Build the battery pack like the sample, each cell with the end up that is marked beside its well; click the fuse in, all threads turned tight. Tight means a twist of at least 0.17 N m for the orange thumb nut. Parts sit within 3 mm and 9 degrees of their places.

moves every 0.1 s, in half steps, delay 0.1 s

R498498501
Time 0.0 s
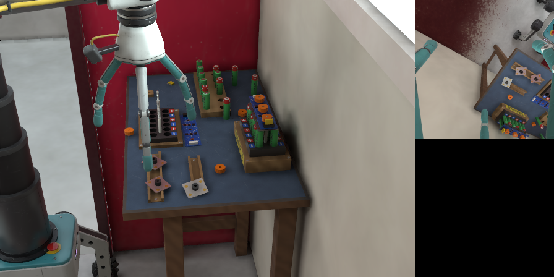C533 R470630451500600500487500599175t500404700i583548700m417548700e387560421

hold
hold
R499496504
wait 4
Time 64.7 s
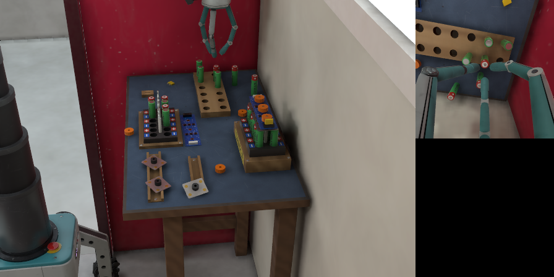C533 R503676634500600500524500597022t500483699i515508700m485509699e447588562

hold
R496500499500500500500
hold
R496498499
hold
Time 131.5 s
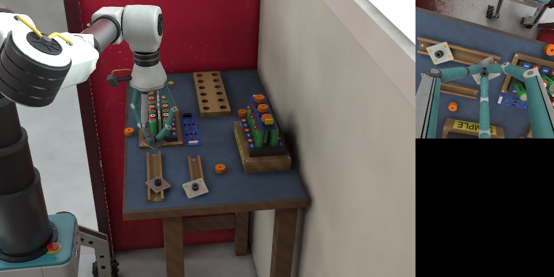C533 R463680534500600500511500599011t500489699i509505699m488506699e431595451

R496456613498452499500
R496474613500450500500
R494482612500450500500
R496486613500452500500
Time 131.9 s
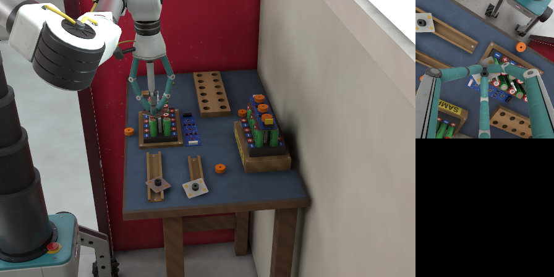C533 R463673553500600500483500598011t500489699i509505699m488506699e443596467

R495488615500452500500e551498595
R496490613500452500500
R496496605500454500500
R496506582500464500500
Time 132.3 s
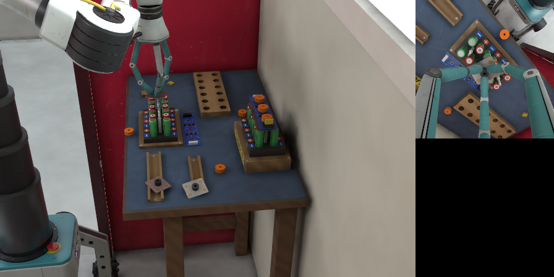C533 R463671572500600499455501589011t500489699i509505699m488506699e451596485

R496516553500476500500
R497514526
R497508512502496499500
hold
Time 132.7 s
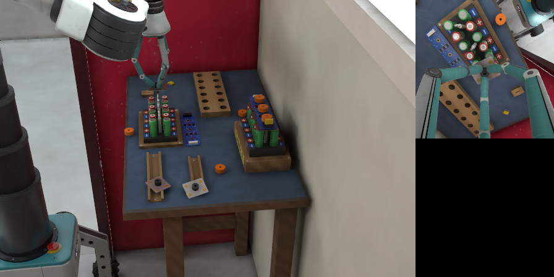C533 R462673581500600499443501582011t500489699i509505699m488506699e453597491

hold
Rt500505499m510496497
hold
R498498499502494501500m511495496
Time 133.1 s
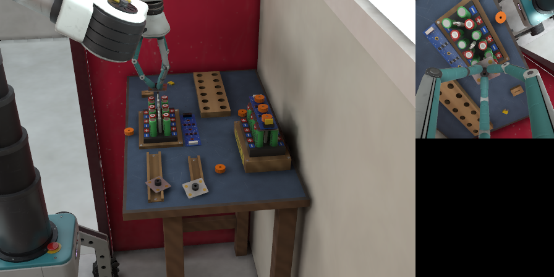C533 R462673582500600500443500582011t500489699i509505699m488506699e453598491

R498500499503486503500
R498504499505482504500
R498504499
R498510501
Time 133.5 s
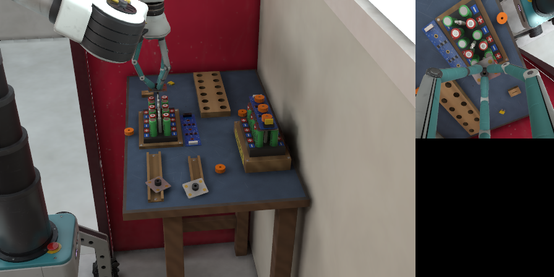C533 R462674581499600502437498578011t500489699i509505699m488506699e452597489

R498520501
R498528501
R498530501
R498528501
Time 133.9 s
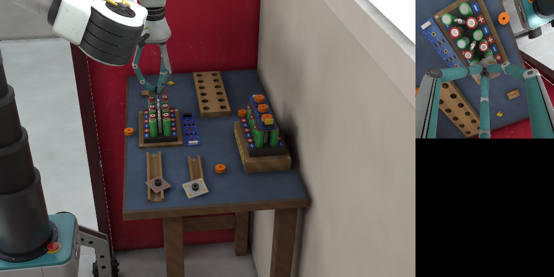C533 R462678581498600503436497577011t500489699i509505699m488506699e452599489

R498524501
R498518501
hold
hold
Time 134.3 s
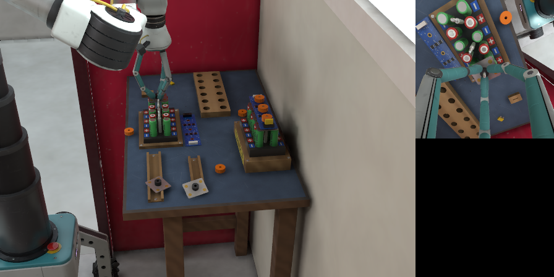C533 R462682581498600503436497577011t500489699i509505699m488506699e451601489

hold
Rt500504499i494497498m507496498
Rt500501499i498499499m502499499
Rt500499500i501500500m499500500
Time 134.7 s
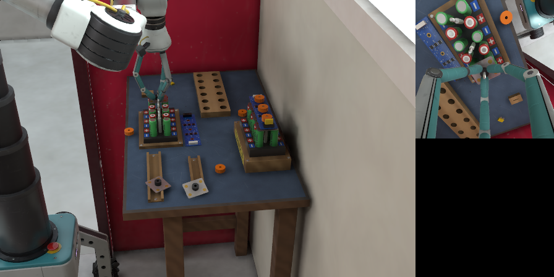C533 R462682581499600503436497577011t500488699i510506699m488506700e451601489

Rt500499500i501501500m499501500
Rt500498500i501501500m499501500
Rt500497500i502501500m498501500
Rt500495500i505503500m496502500
Rt500496500m498502500
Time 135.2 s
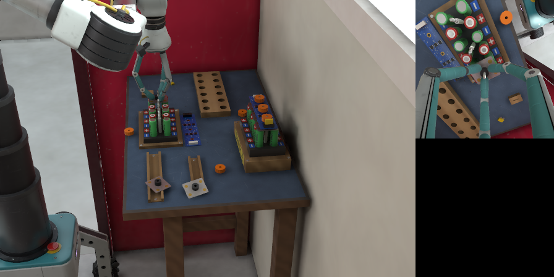C533 R462682581499600503436497577018t500485699i512507700m485508700e451601489

Rm499501500
Rt500499500
R499496502
R499484502
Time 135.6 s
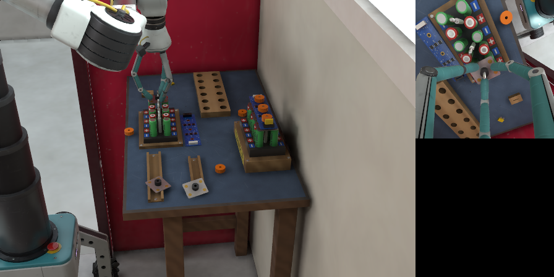C533 R462682581499600503436497577025t500481699i516509700m484509700e451601489

R498468499
R498446483498506499500
R501434459498516499500
R502446424498528499500
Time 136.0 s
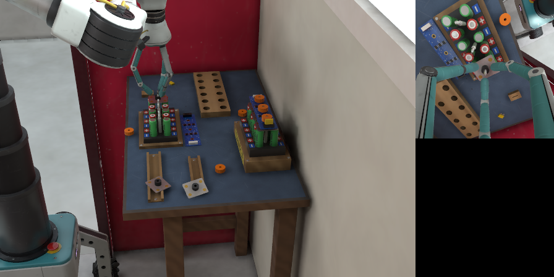C533 R463675579499600502439498579025t500481699i516509700m484509700e451598486

R506468396498536499500
R504488379498542501500
R506494373498544501500e448478388
R506498373498544501500e441476390
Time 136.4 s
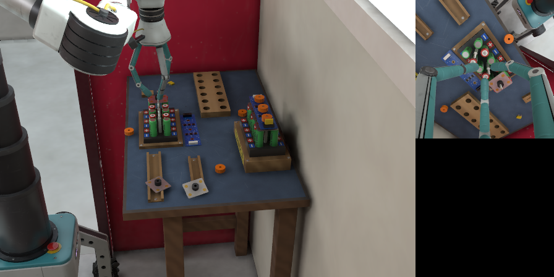C533 R464671559499600502459498591025t500481699i516509700m484509700e445595469

R508498374498544499500e436474395
R507498375498544499500e430474400
R505498375498544499500e427470405
R505502375498544499500
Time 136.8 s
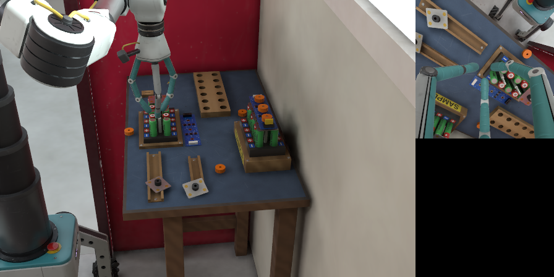C533 R466671537500600501484499599025t500481699i516509700m484509700e433590451

R505508375498544499500
R507522377498544499500
R507538386498542499500
R505564406498534499500
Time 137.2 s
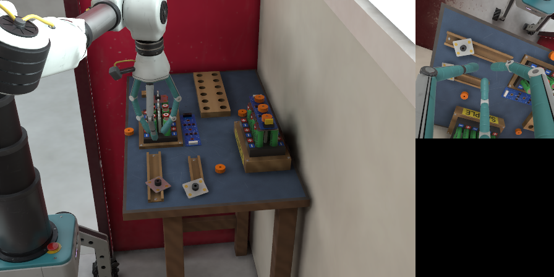C533 R467675515500600501511499599025t500481699i516509700m484509700e420586438

R505580429498526499500
R501578459
R499558481
R499532496
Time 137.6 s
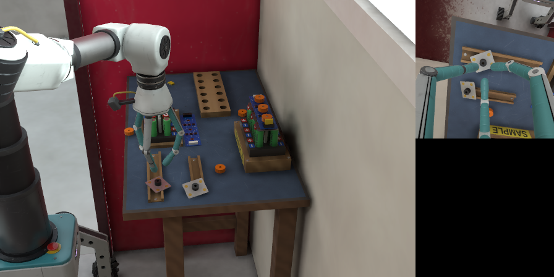C533 R468688505500600500522500598025t500481699i516509700m484509700e415588436

hold
R498502501
hold
hold
hold
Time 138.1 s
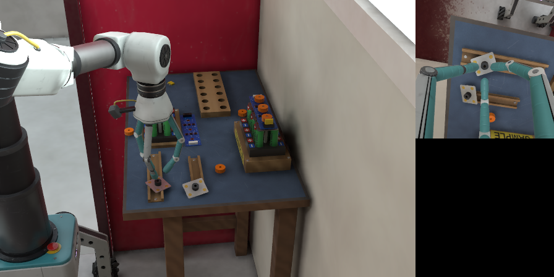C533 R468689505500600500522500598025t500481699i516509700m484509700e415589436

R496504501500502500500
R496510501
R496516501
R498518501
R498526501
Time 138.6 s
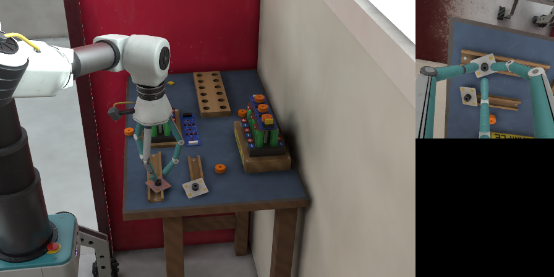C533 R467692505500600500523500597025t500481699i516509700m484509700e415590436

R498530501
R498524501
hold
hold
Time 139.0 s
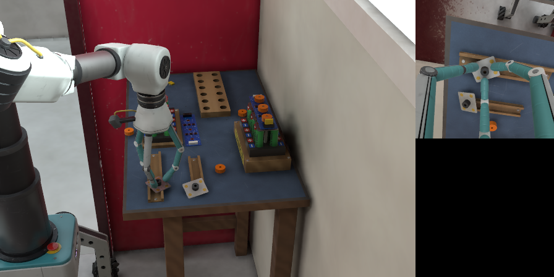C533 R467696505500600500523500597025t500481699i516509700m484509700e415592437

hold
Rt500502500i497498500m503498500
Rt500504500i495497500m505497500
Rt500504500m505497500
Rt500504500i495497500m505497500
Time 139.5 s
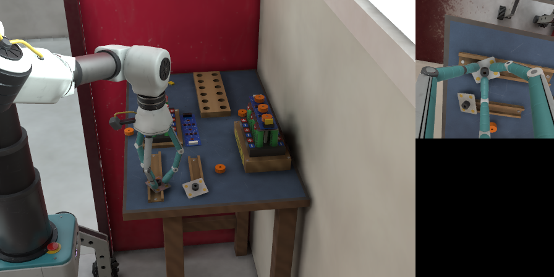C533 R467696505500600500523500597017t500484699i512507700m487507700e415592437

Rt500504500i495497500m505497500
Rt500504500i499500499m501500499
Rt500503498i494497497m506497497
Rt500506497i490494495m511494495
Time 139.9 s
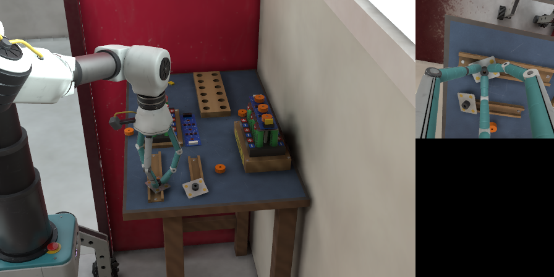C533 R467696505500600500523500597013t500487700i511507700m489507700e415592437

Rt500505498i490494496
hold
Ri491496497
hold
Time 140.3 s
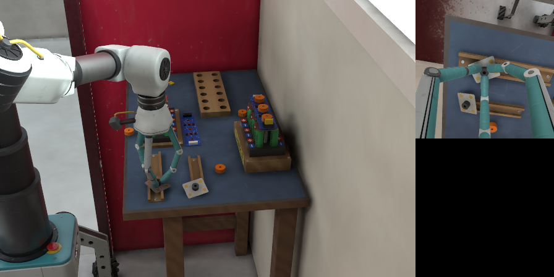C533 R467696505500600500523500597011t500487699i510505699m490506699e415592437

Rt500506498
hold
hold
R498482501
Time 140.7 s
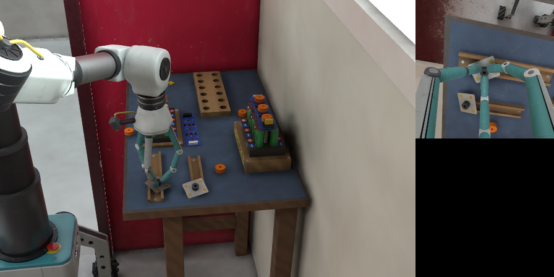C533 R467696505500600500523500597011t500487699i510505699m490506699e415592437

R498462506500498500500e504478495
R498432522500490500500
R495410546500480500500
R493410577499466502500
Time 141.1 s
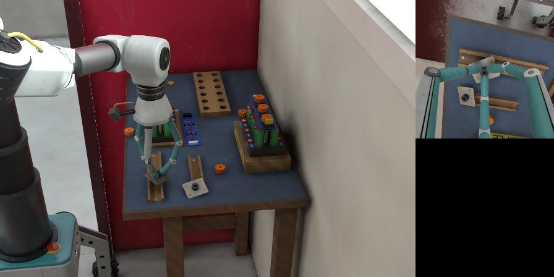C533 R467687508500600500518500598011t500487699i510505699m490506699e416588437

R493422602498454501500i490497497
R491446622498444501500
R490462632500440500500
R490472634500438500500
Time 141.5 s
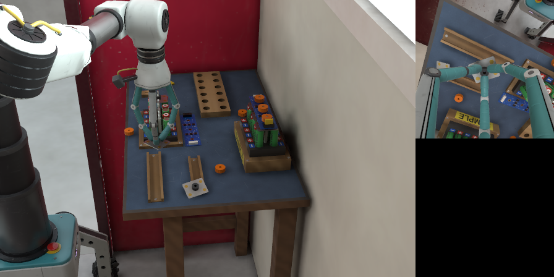C533 R466677527500600500487500599011t500488699i510506699m490506699e428590446

R489474636500438500500e577514588
R489478636500438500500e576510594
R491478637502438501500e572506599
R490482634502438501500
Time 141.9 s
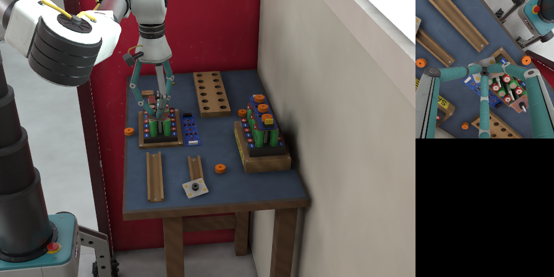C533 R465673550500600500452500588011t500488699i510506699m490506699e442593463

R490486626502442501500
R492498597501456498500
R493510562501472498500
R496512528
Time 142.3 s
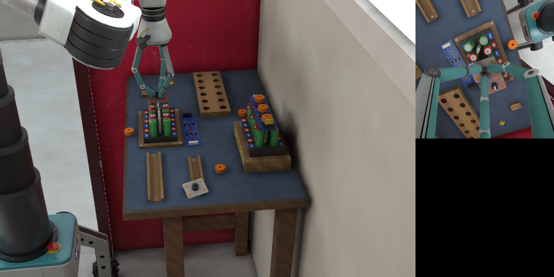C533 R464672568500600500429500571011t500488699i510506699m490506699e450594479

R497506512502494501500
hold
R498498501
hold
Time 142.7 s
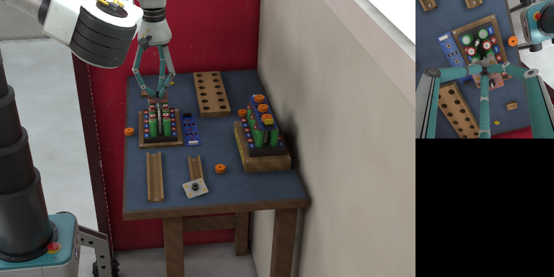C533 R464674570499600500427499569011t500488699i510506699m490506699e450595479

hold
R498500501502500501500
R498502501
R498504501502498501500
R498506501
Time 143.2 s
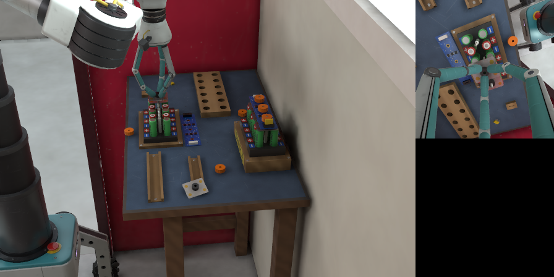C533 R464674570499600501427498568011t500488699i510506699m490506699e450595479

R498514501
R498524501
R498530501
R498530501
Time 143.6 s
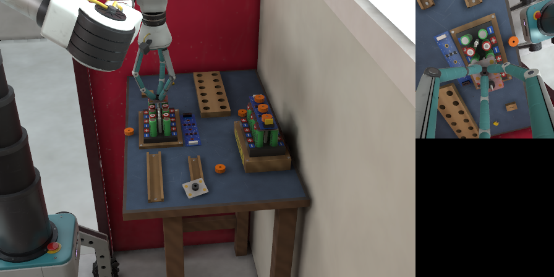C533 R464677570499600502427498568011t500488699i510506699m490506699e449597479

R498526501
R498520501
R498512501
hold
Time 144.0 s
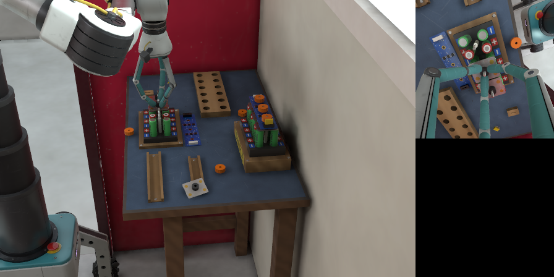C533 R464682570499600502427498568011t500488699i510506699m490506699e448599479

R498500501
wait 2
Rt500503499i495498498m505497498
Rt500499500i500500501m500500501
Ri501500500m499500500
Rt500498500i501501500m499501500
Rt500498500i502501499m498501499
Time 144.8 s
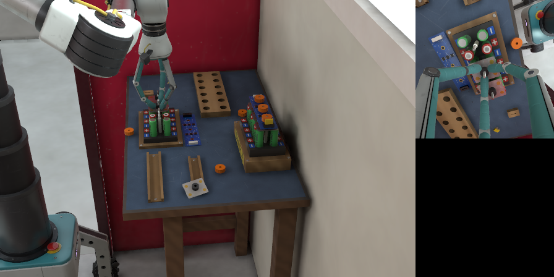C533 R464682570499600502427498568016t500485699i512507699m487507700e448599479

Rt500497500i502502500m498501500
Ri504503500m496502500
Rt500498500m497502500
Ri503501500
Rt500499501
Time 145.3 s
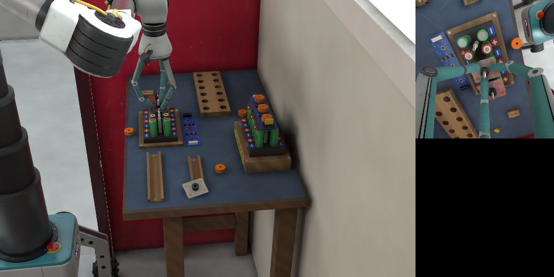C533 R464682570499600502427498568024t500482699i516510699m484509700e448599479

R498490501t500499501
R498476501
R503458490502504501500
R510444470504508501500
R521448439508512500500
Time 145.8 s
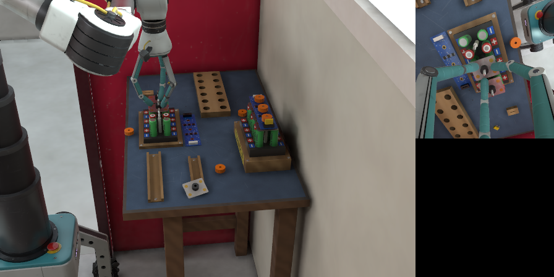C533 R464678569499600502428498569025t500481700i516510699m484509700e448597476

R529466409512518501500
R537486388513522504500
R542498377515526504500e427468382
R543502375515526504500e424464392
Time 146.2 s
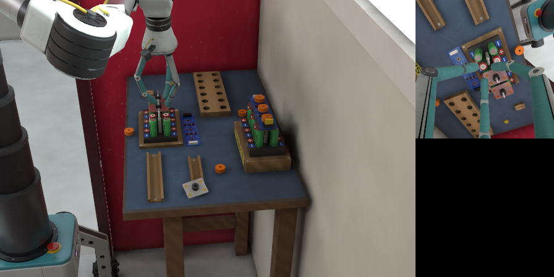C533 R470673553498600510435492576025t500481700i516510699m484509700e439592458

R543502375515526504500
R542502377515526506500
R544502377515526506500
R542502377517526507500
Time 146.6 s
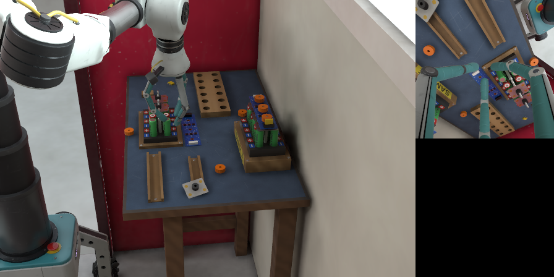C533 R477673532497598519448482584025t500481700i516509699m484509700e426586443

R543502375517524507500
R542506377514524508500
R542516379514524508500
R536540398512520508500
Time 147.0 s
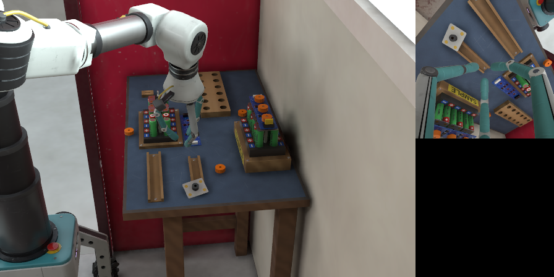C533 R485674511496596529462472588025t500481700i516509699m484509700e416582435

R525570426509516505500
R514582456e506518508
R505572481e511520511
R502546494500502500500
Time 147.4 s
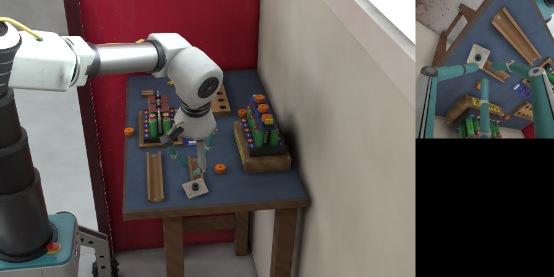C533 R489686499496594535471465589025t500481700i516509699m484509700e416584435

R498522499
hold
hold
hold
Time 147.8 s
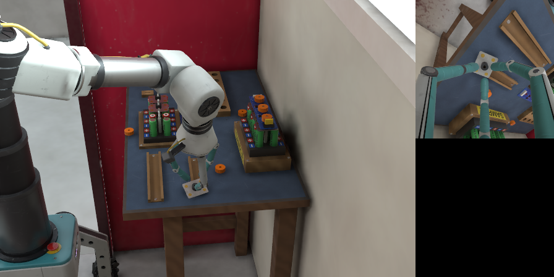C533 R490691498496594535472465589025t500481700i516509699m484509700e416585436

R496502505498500499500
R495508505
R494514507
R496516507
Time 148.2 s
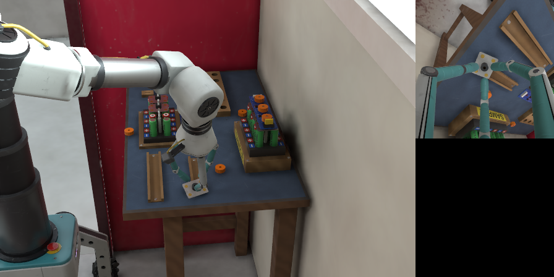C533 R489692498496594535472466590025t500481700i516509699m484509700e416586436

R497522510
R497526512
R497522510
hold
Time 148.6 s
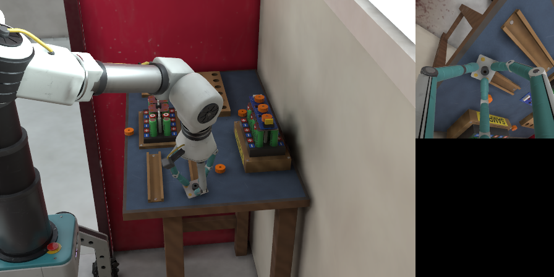C533 R489696500496594535472466590025t500481700i516509699m484509700e418588437

hold
hold
hold
Rt500506500i496498500m505498500
hold
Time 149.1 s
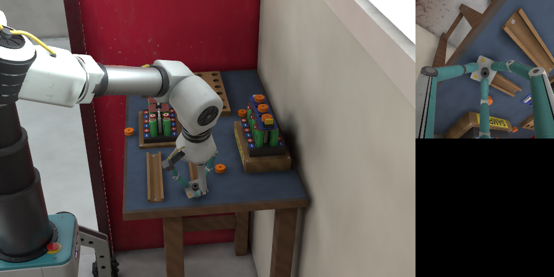C533 R489697500496594535472466590022t500483700i516509699m485509700e418589437

Rt500506500i496498500m504498500
Rt500506500i496497500m504497500
Rt500502500i496497500m504497500
Rt500502499i499499499m501499499
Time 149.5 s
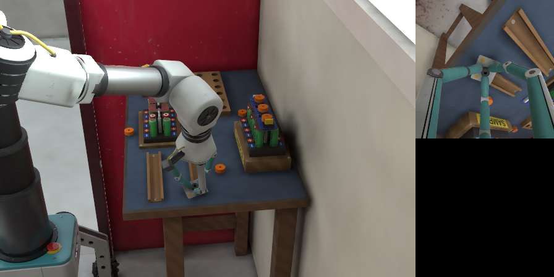C533 R489697500496594535472466590013t500489700i511507700m489507700e418589437

Rt500506497i494497497m506496497
Rt500509497i491496497m510494496
hold
Ri492495497
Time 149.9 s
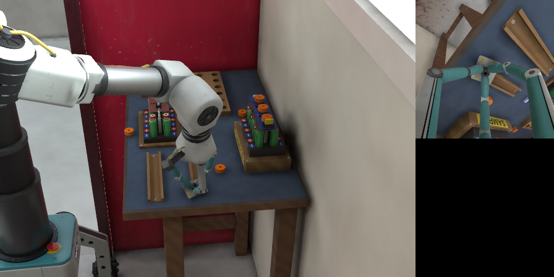C533 R489697500496594535472466590011t500490699i511506699m489507700e418589437

hold
hold
R497484503
R493470509498502499500
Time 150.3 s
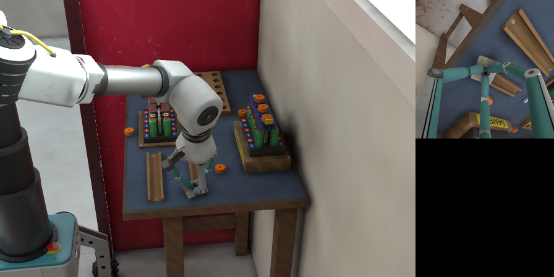C533 R489697500496594535472466590011t500490699i511506699m489507700e418588437

R482454536492506500500
R469448568487508501500
R459446597483512502500
R455450610482514503500i491497497
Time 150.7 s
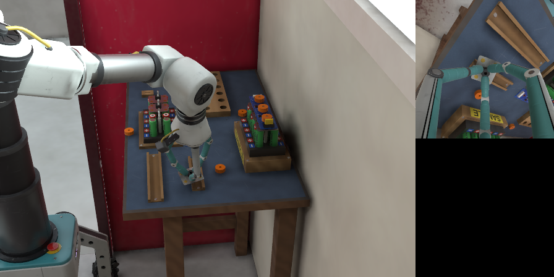C533 R485689509497596529476471593011t500490699i511506699m489507700e418587437

R452452615481516503500
R451454617481516501500e545514539
R451454617481516501500e553514548
R451454617481516501500e561516558
